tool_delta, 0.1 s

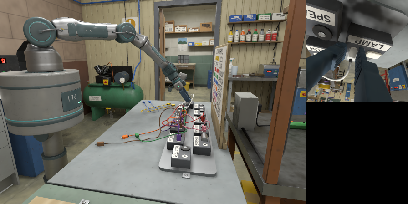R 241 310 1232, 55 83 -7, 21 -6 98, 22. Base. Camera 1237, 0 25 97, 100 2 0

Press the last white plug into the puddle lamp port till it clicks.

R499500476 B500500500
